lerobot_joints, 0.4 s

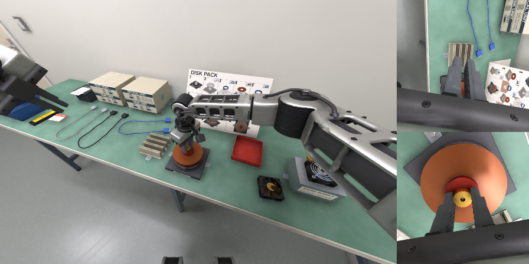R joints 80 2 -99 70 -96 78 -162, 461 45 91, 0 0 -100, -78 63 0, 24. L joints 110 86 -85 126 87 -87 -75, 399 351 344, 48 0 -88, 80 -41 44, 6. Torso joints 462. Base. Head 0 46. Camera 121 0 534, 70 0 -72, 0 -100 0
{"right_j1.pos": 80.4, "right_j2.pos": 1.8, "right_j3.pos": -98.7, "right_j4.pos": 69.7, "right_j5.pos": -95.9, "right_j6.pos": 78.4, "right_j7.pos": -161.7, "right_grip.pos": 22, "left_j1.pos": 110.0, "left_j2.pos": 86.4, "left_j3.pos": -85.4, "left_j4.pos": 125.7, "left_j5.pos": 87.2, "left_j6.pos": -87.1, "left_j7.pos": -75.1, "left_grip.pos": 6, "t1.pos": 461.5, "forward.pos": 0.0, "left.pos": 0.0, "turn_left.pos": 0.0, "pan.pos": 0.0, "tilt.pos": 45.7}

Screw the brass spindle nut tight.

{"right_j1.pos": 79.5, "right_j2.pos": 2.0, "right_j3.pos": -97.4, "right_j4.pos": 69.5, "right_j5.pos": -97.0, "right_j6.pos": 79.3, "right_j7.pos": -116.3, "right_grip.pos": 0, "left_j1.pos": 110.0, "left_j2.pos": 86.3, "left_j3.pos": -85.4, "left_j4.pos": 125.7, "left_j5.pos": 87.2, "left_j6.pos": -87.1, "left_j7.pos": -75.1, "left_grip.pos": 7, "t1.pos": 461.6, "forward.pos": 0.1, "left.pos": 0.0, "turn_left.pos": 0.0, "pan.pos": 0.0, "tilt.pos": 45.7}
